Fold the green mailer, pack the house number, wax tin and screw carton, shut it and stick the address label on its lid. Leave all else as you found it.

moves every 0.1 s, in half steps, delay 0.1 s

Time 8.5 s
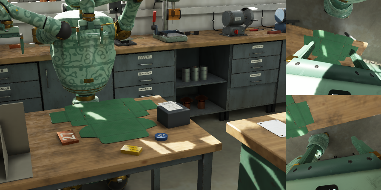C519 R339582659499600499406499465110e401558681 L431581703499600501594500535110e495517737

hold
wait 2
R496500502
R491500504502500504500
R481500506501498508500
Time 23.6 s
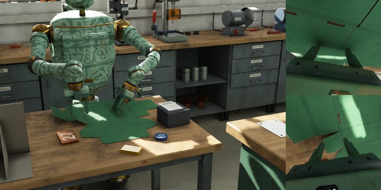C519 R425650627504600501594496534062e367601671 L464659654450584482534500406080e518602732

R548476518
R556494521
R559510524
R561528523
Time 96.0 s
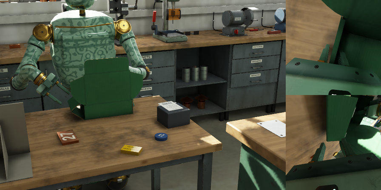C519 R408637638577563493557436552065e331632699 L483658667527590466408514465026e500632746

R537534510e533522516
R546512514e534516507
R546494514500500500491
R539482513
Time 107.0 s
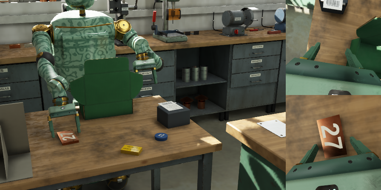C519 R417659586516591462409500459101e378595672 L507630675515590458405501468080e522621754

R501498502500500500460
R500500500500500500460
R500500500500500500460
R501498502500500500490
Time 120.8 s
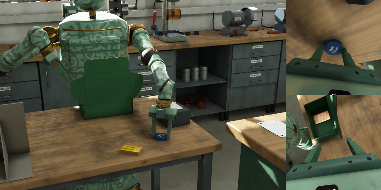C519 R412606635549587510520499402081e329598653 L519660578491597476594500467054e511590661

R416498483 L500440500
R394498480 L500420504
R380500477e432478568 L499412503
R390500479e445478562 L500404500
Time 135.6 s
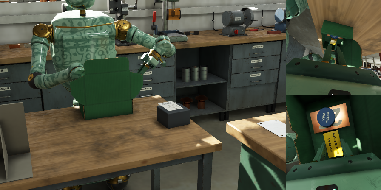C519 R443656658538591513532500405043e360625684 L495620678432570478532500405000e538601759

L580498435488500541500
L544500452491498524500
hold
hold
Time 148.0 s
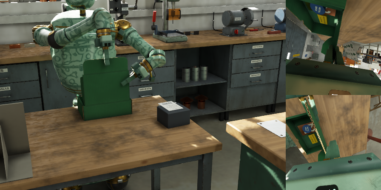C519 R460593633508597475531474409000e395569674 L474619647418550473531500405007e519606733

hold
R494494511500498500512
R490492522500496500530
R488494527
R489498529502500499512
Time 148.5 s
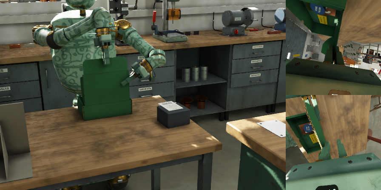C519 R459592635508596475532474409029e393569673 L474619647418550474530500405007e519606733

R492506526507500501500
R496516520511500504509
R496524515513500505500
R497532512513500505504
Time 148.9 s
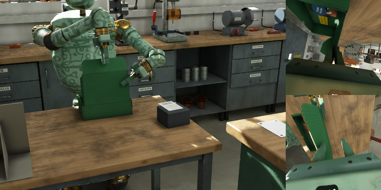C519 R457593640508597478532477408048e390570671 L473619648418551474529499404009e519606733

R496546511516500506500
R496556511519500507491
R497554508521500508500
R499542507521500508494 L498498501500500500525
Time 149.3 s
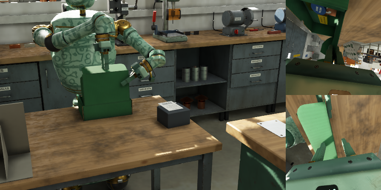C519 R457601642504599490533490406043e391572672 L474619647418550473531500405008e519606733

R498524510521500508500 L497498499501498502500
R498512510519500507500 L503498501501496502525
R498504505511500504500 L542494516502496499500
L582492540502498495503
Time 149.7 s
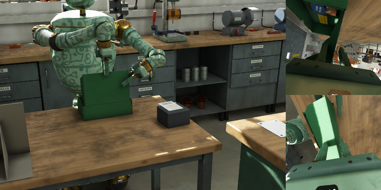C519 R456606644498600506533507406037e397571675 L474619647418550472532500405034e519606734

R500504500500500500500 L574510567507500481500
L544534588513502466500
L505554590517502455500
L479570584519500450500
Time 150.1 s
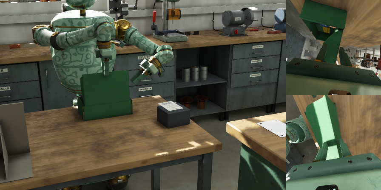C519 R456606644497600508533509406037e397571675 L488622660426562474533500406037e529605745

L460574557515500456500
L454570529511502466503
L466558511509502481500
L483544506
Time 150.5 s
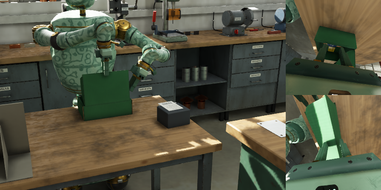C519 R456606644497600508533509406037e397571675 L481637673449584482533499406040e532606750

L495524502501500497500
hold
hold
hold
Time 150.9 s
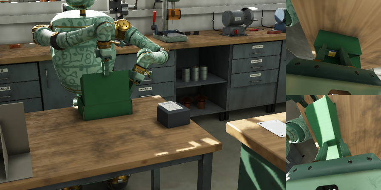C519 R456606644497600508533509406037e397571675 L479642673452586483533500406040e530607749

R498506510495500498500
R493508523492500497500
R489512534489500496500e449520475
R487518539487500495504e447520476
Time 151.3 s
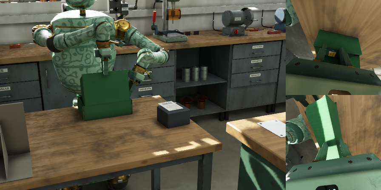C519 R455607648498600504534504406037e393573673 L479642673452586483533500406040e530607749

R485526544489500496500e452528480
R485534544492500497503
R486538542494500496500
R487542539494500496503
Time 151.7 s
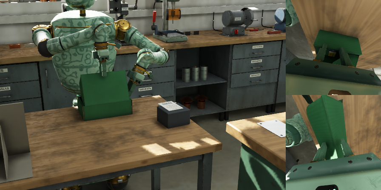C519 R451612657501600496534495406044e383578668 L479642673452586483533500406040e531608749

R489544534492500497500
R491546528488502497500
R491548524477502493500
R492546521466500489500
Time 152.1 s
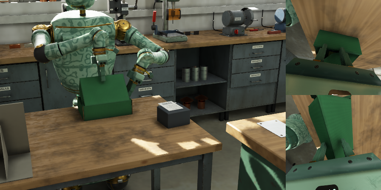C519 R449621664504599487533487407048e378585668 L479642673452586483533500406040e531608749

R493540519466500487500e479550507
R496536515468500488500e484548509
R497530508471500489500
R498526505476500491500
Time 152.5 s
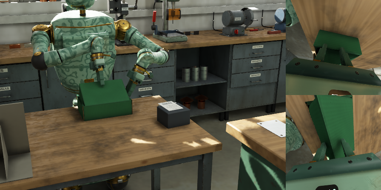C519 R447629669513592464531462413048e373594669 L479642673452586483533500406040e531608749

R499524503479502492500
R498524501481502493500
R498524501484500494500
R498526501490500498504
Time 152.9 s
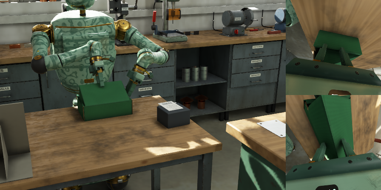C519 R447632670518585450528447420051e372599670 L479642673453586483533499406040e531608749

R498526505509500505500
R498520505526500510510
R496508511545500517500
R494506516558500522500e511482495
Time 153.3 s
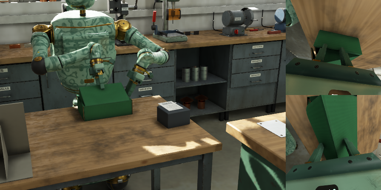C519 R446636672515590459531456415066e371601671 L479642673452586483533499406040e531608749

R495506513557500520500e513488499
R498510510549500515500
R500516504536500512500
R501518502526500510500
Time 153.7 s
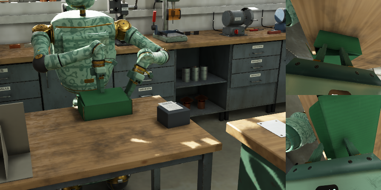C519 R445638674501600497534497406065e374598670 L479642673453586483533499406040e531608749

R500516500516500506500
R500514500508500503500
R500510500
hold
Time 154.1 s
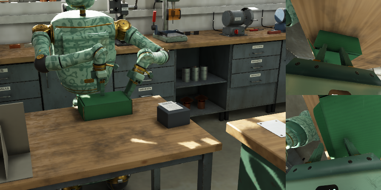C519 R445640675497600507534508406065e376598671 L479642673453586483533499406040e531608749

hold
R500496496504500500500
R499482494507498501504
R501466493505498502500
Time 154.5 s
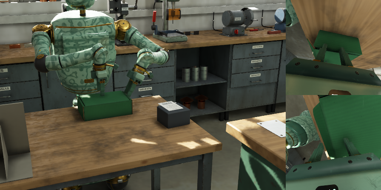C519 R445639674497600509534510406065e376598671 L479642673452586483533499406040e531608749

R502460495508498503500
R503456492509498505500
R504454489509500505505
R505458487510500502500e514468498
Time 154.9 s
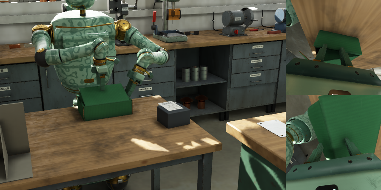C519 R446630672494599515535516408074e378590669 L479642673452586483533499406040e531608749

R505462487510500502500e513474501
R505480491500500500500
R502496495488500497495
R499506498481500493500
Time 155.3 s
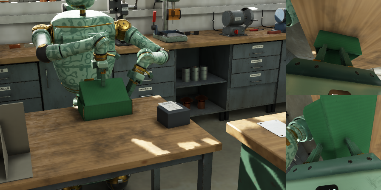C519 R447624670493598517535518408074e380585668 L479642673452586483533499406040e530607749

R499508498481500491491
R500508496479500492500
R502506495476502491496
R502508495476500491500
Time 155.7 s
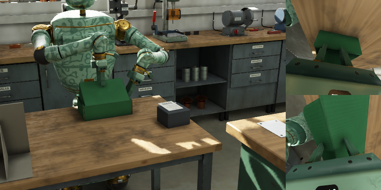C519 R447626670499600501535501406061e377587668 L479642673452586483533499406040e530607749

R502508495479500492495
R502506495479500492500
R501506493476500491494e493522503
R503506492476500491500
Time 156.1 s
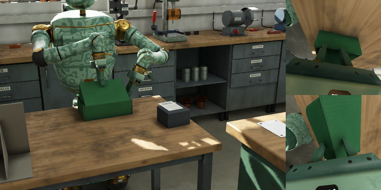C519 R447627669506599484535483408051e375590668 L479642673453586483533499406040e530608749

R502504490479500492494
R502504490479500492500
R503504492480500494497
R503508497484500494500
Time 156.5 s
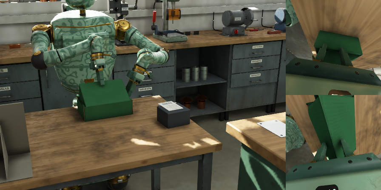C519 R447628667512594469533466412044e373594669 L479642673453586483533499406040e530608749

R502510499487500495500
hold
hold
hold
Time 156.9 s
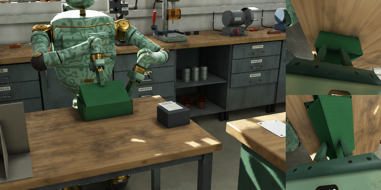C519 R448629667514591462532459415044e372596669 L479642673453586483533499406040e530608750

L499506503502502499534
hold
hold
hold
L500510500
